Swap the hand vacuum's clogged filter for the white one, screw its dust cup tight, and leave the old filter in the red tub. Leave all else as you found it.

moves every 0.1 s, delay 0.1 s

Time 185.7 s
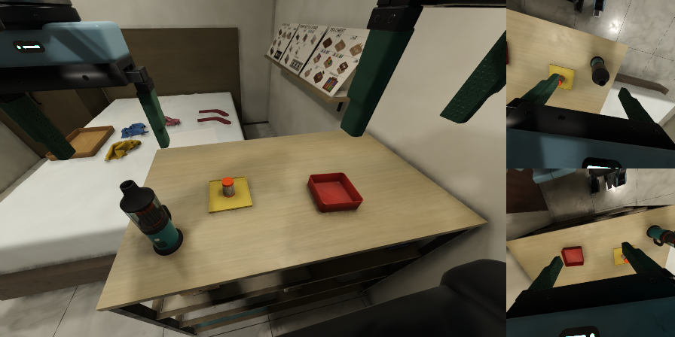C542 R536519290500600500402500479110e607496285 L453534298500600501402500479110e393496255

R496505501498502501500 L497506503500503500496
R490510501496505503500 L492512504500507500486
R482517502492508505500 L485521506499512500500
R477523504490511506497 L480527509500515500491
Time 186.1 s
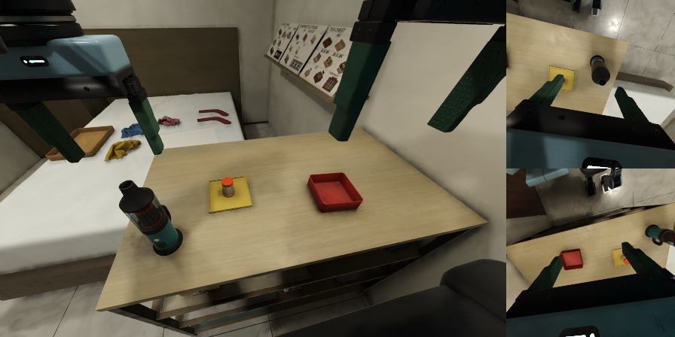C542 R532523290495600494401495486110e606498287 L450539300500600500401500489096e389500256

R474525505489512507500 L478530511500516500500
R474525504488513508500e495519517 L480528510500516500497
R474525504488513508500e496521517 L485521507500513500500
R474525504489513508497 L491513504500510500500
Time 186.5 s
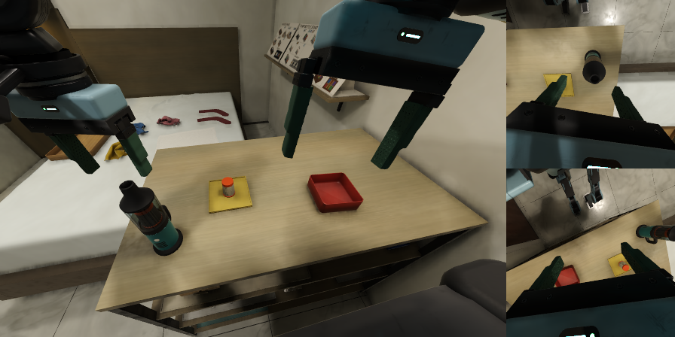C542 R522533292484597480401485505107e604503292 L442549303500600500401500510084e385508256

R474525504489513507500 L496506502500517500500
R474525504488513507500 L499502501500527500500e499505502
R473525505488512508500 L500501500500539500500
R473525505489512508500 L500500500500548500500e499508504
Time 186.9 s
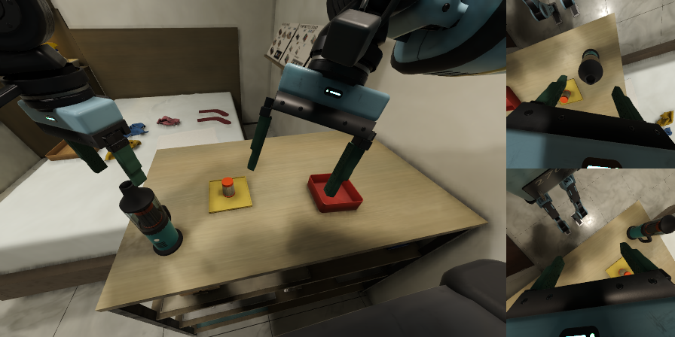C542 R511544294469590469406477527104e602511298 L441552304500600500409500542084e383511256

R473524506489513508500 L500500500500552500500
R473524506489513508496 L500500500500553500500e500507504
R474525506488513507500 L500500500500553499500
R474524506488513507496e496519508 L500500500500553499500
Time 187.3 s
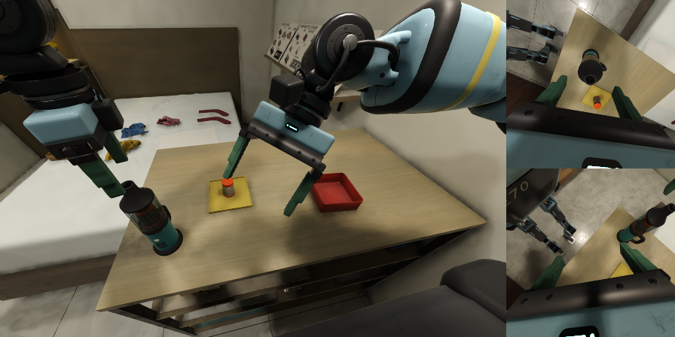C542 R499555296453579462417473548100e601520302 L441552304500600500465500594084e382515258

R473523506489513508500e495517507 L500500500500552500500
R473523506489513508500 L500500500500552500500e501504503
R474524507489513508500 L501500500500553500500e500498499
R474524508489513508497 L500500500500553499500
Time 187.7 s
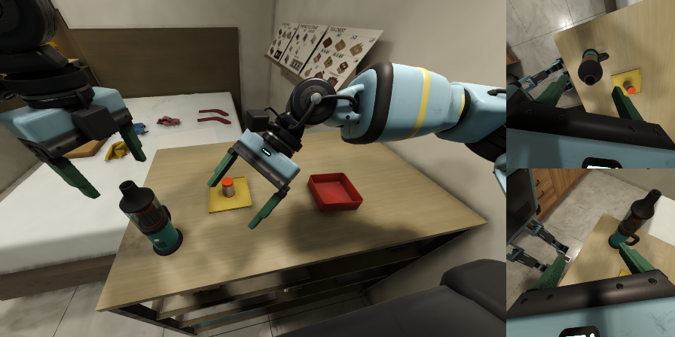C542 R487566299437566460431475568099e598528306 L441552304500600500542500591084e382518260

R474524507489513508500 L500500499500553499500e500502501
R473523508488513507500 L500501500500552499500e500496498
R474523508488513507500 L500500500501553500500
R474524508489513508500 L500500500500552500500e500502501
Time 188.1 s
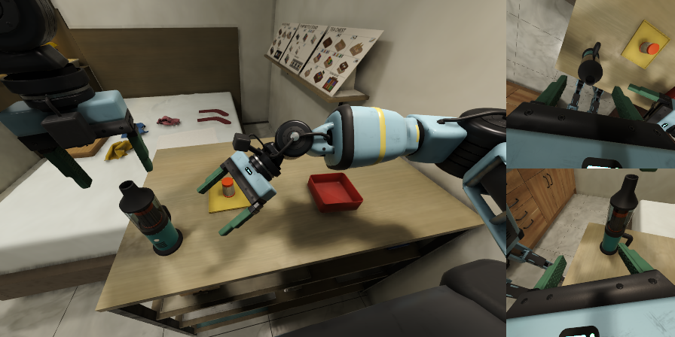C542 R474578302421549464450483585096e593542309 L441552304500600500597500523084e382518260

R474524509489513508500 L500500500500552499500e500498499
R475524508489512507496 L500499500500551499500e500500500
R476523508489512507500 L500500500500544499500
R477521508490512507500 L500500500500534500500e500504502
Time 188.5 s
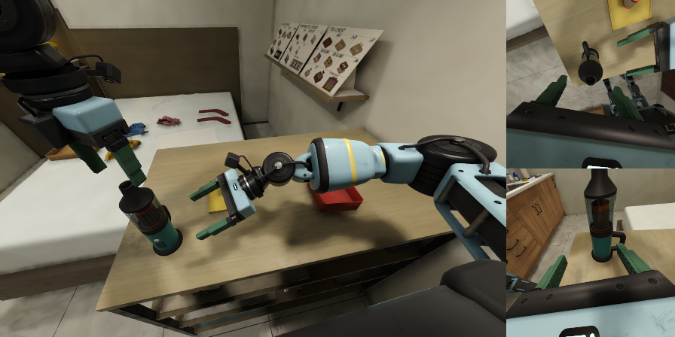C542 R464587306411536471466492594092e589552311 L441552304500600500591500458084e382518260

R483516507492509505500 L500500500500519500500
R490509504495506503500
R495505501
hold
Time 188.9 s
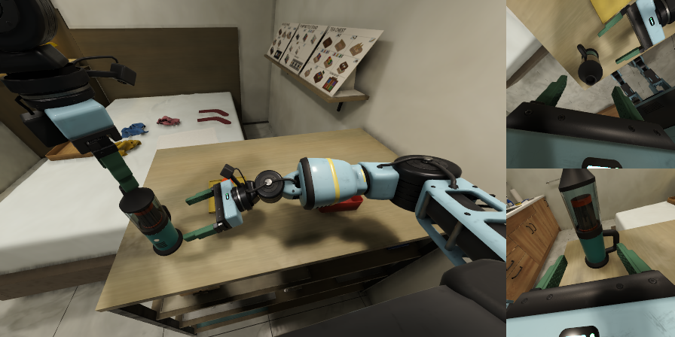C542 R458593308406528479478500598092e585563310 L441552304500600500578500437084e382520260

R500500500 L500500500500500500500
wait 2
R493505499500500500494 L499508500
R485511497500500500484 L499516500
R474517496 L499524500
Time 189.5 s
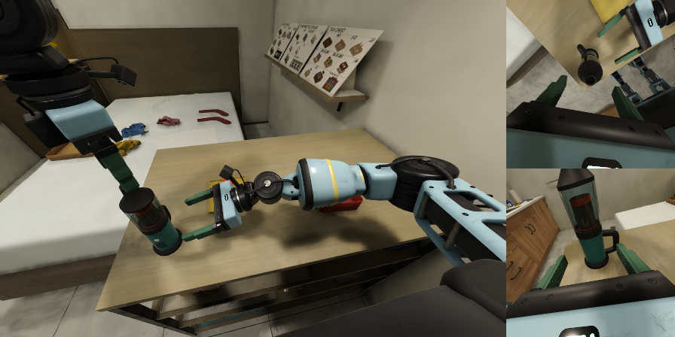C542 R457594308406528479478500598086e583564310 L441553304500600500578500437084e382520260

R467520494 L499529500500500500495
R465517493 L499532500e494512498
R469511493500501500497 L500530500500500500495
R477505495 L500528500
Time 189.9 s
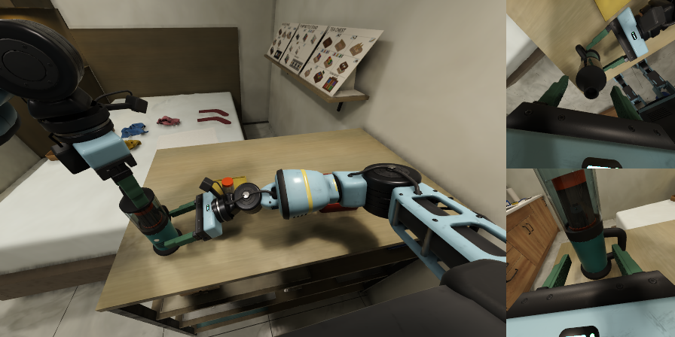C542 R442602305406528479478500598073e567570311 L440567304500600499578500437075e380527260

R486503497 L500527500
R494501499500500500500 L500519500
L500512500
R500500500
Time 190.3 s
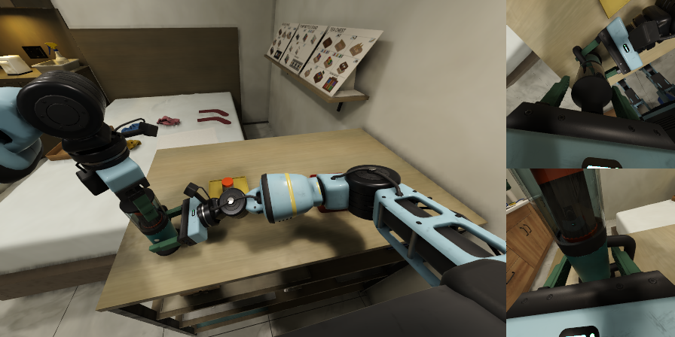C542 R437603304406528479478500598073e563570311 L440576304500600499578500437075e379532260

L500502500
hold
R500500500500500500474 L500500500500500500472
hold
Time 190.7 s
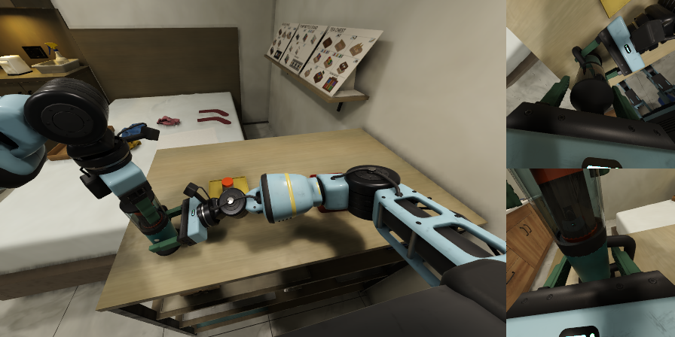C542 R437603304406528479478500598073e563570311 L440577304500600499578500437075e378532260

hold
hold
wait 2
L500500500500487500500
L500499500500472500500
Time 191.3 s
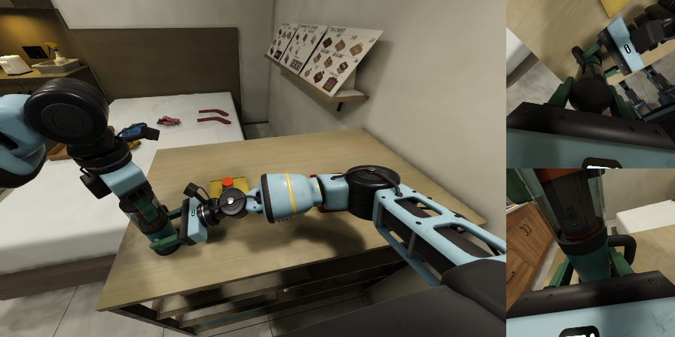C542 R437603304406528479478500598060e563571311 L440577304500600500579500439061e378532260

L500499500500459500500e500492498
L500499500500451501500
L500499500500448501500
L500499500500448501500
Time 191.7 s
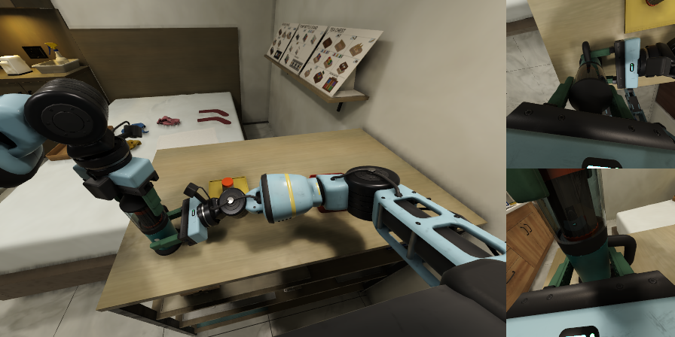C542 R437604304406528479478500598060e563571311 L441578304500600499599500488061e378530260

L499499500501448501500e500493499
L499499500501448501500
L499499500500447501500e501492498
L499499500500448501500
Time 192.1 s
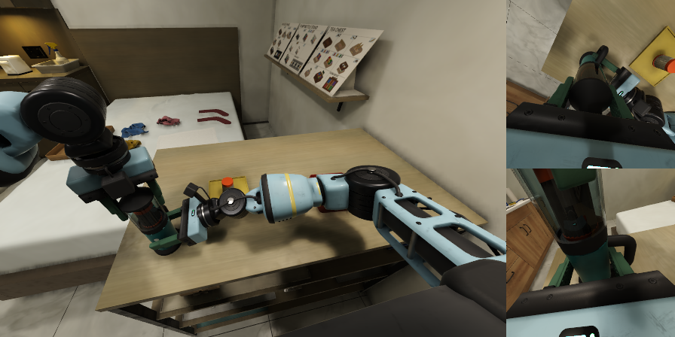C542 R437603304406528479478500598060e563570311 L441577304501600500578499562061e378528259

L500499500500448502500
L500499500500448502500e502490499
L500499500500448501500
L499499500500448501500
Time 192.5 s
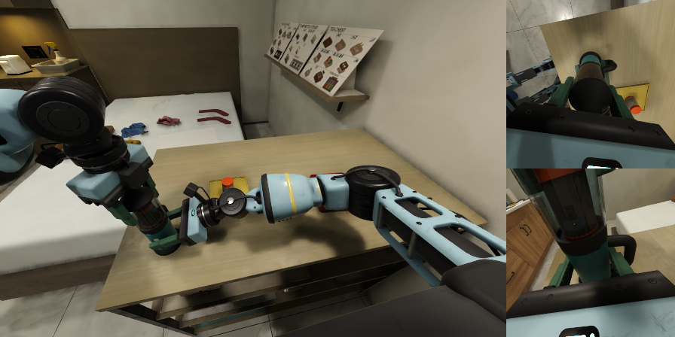C542 R437603304406527479478500598060e563571311 L441577304501600500501500600061e378524258

L499499500500448501500e502492499
L500499500500447501500
L500499500499448502500
L500499500499448501500e502492499
